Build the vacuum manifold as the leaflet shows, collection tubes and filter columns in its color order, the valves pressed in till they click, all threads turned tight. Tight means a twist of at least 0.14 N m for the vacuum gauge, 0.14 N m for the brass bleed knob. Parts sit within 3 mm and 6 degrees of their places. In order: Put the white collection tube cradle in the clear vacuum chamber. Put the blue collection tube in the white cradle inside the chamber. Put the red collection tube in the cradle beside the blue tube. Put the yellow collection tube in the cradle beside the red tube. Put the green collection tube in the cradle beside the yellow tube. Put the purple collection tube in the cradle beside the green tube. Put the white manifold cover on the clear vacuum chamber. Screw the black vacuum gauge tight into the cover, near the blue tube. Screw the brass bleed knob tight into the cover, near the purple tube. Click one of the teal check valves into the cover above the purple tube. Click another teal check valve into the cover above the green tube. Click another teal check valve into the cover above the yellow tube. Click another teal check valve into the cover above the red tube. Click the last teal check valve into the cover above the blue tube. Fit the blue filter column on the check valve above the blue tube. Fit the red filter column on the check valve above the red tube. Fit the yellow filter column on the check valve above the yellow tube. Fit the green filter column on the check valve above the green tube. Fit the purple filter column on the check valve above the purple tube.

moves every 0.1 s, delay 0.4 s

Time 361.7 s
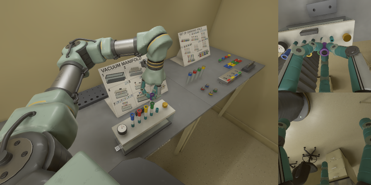C543 R636539229500600500589500454142t500416645i573542646m428542646e626511166 L521593349499600500556501583009t500512646i511494646m489494645e452548354 E535542

hold
L499499500
hold
hold
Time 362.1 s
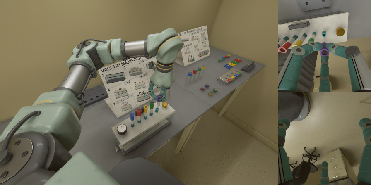C543 R636539229500600500589500454142t500416645i573542646m428542646e626511166 L527594348500600500556500583009t500512646i511494646m489494645e458548355 E535542

hold
hold
hold
Lt500485492i483512488m518509489
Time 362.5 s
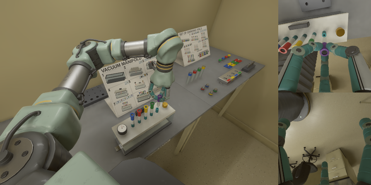C543 R636539229500600500589500454142t500416645i573542646m428542646e626511166 L527594348500600500556500583009t500512646i511494646m489494645e458548355 E535542

L497499500
L497499501
hold
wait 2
L498503499
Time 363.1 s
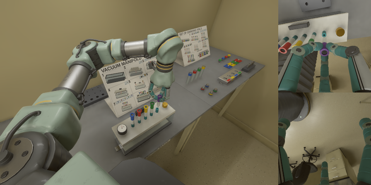C543 R636539229500600500589500454142t500416645i573542646m428542646e626511166 L527594348500600500556500583009t500512646i511494646m489494645e458548355 E535542

L498507499501500500500
L498509499
L499509500
L499508500
L499507499t500486492i482510488m517510489
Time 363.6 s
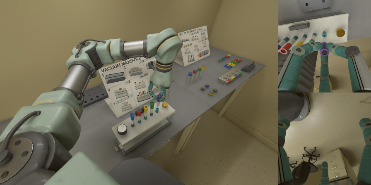C543 R636539229500600500589500454142t500416645i573542646m428542646e626511166 L527594348500600500556500583009t500512646i511494646m489494645e458548355 E535542

L499507499
L498506499
L498504500
hold
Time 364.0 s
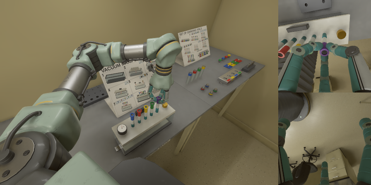C543 R636539229500600500589500454142t500416645i573542646m428542646e626511166 L527598348500600501556500583009t500512646i511494646m489494645e458550355 E535542

hold
hold
L499499499t500492496i491506495m509505495
Lt500500499i499500500m501500500
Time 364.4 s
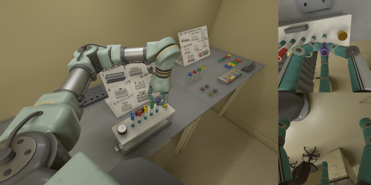C543 R636539229500600500589500454142t500416645i573542646m428542646e626511166 L527600348500600501556500583009t500512646i511494646m489494645e457552355 E535542

Lt500502500i501499500m499499500
Lt500503500i502499500m498499500
Lt500503500i503498499m497498499
Lt500505500i505497500m495497500
Lt500505500
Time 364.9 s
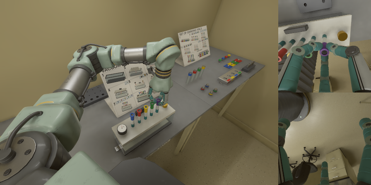C543 R636539229500600500589500454142t500416645i573542646m428542646e626511166 L527600348500600501556499583010t500513646i512493646m489494646e457552355 E535542

Lt500504501i504498501m496498501
hold
hold
Lt500501500
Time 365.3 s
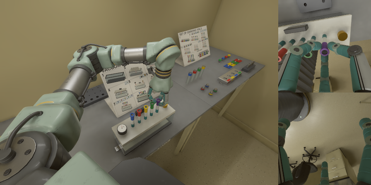C543 R636539229500600500589500454142t500416645i573542646m428542646e626511166 L527600348500600501556499583017t500517646i514492646m486492645e458552355 E535542

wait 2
L499487500t500508500i507496500m492495500
L500474499t500512500i510494500m489494500
L504459498
L511452496
L524454493
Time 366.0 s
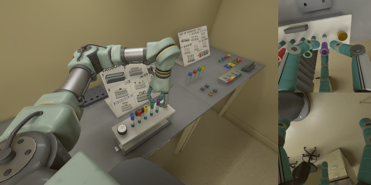C543 R636539229500600500589500454142t500416645i573542646m428542646e626511166 L527600348500600501556500583026t500522646i518490646m482490646e458552355 E535542

L537461490499500500500i501499500
L547472488
L550480487
L543487488e547492491
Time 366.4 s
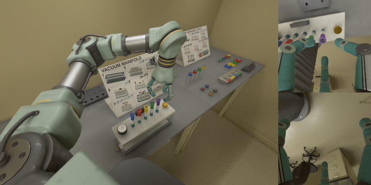C543 R636539229500600500589500454142t500416645i573542646m428542646e626511166 L529587347500600501556499583049t500533646i528484646m472484646e460544355 E535542

L532490491
L517494494
hold
hold
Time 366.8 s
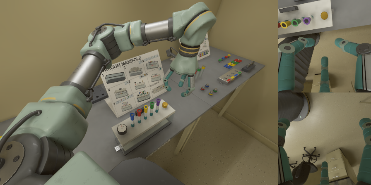C543 R636539229500600500589500454142t500416645i573542646m428542646e626511166 L546577343499600500556500583050t500533646i528483646m471484646e476536353 E535542

L498499500500500499500
hold
hold
hold
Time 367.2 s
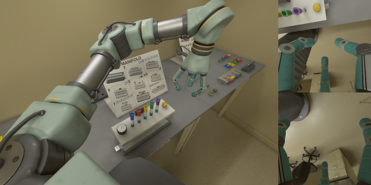C543 R636539229500600500589500454142t500416645i573542646m428542646e625511167 L552575341500600500556500583050t500533646i528483646m471484646e485534350 E535542

hold
hold
hold
hold
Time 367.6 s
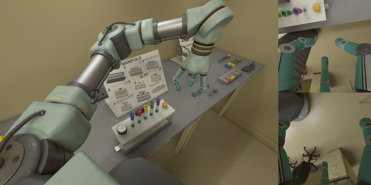C543 R636539229500600500589500454142t500416645i573542646m428542646e626511166 L552575342500600500556500583050t500533646i528483646m471484646e485534350 E535542

hold
hold
hold
hold
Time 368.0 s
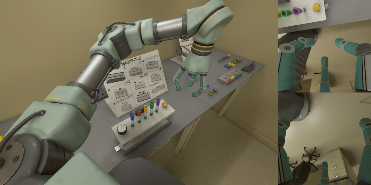C543 R636539229500600500589500454142t500416645i573542646m428542646e626511166 L552575342500600500556500583050t500533646i528483646m471484646e485534351 E535542

hold
hold
hold
hold
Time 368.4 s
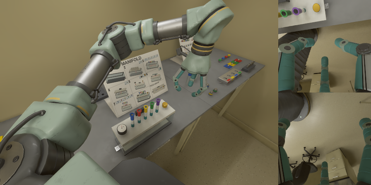C543 R636539229500600500589500454142t500416645i573542646m428542646e626511166 L552575342500600500556500583050t500533646i528483646m471484646e485534351 E535542

done
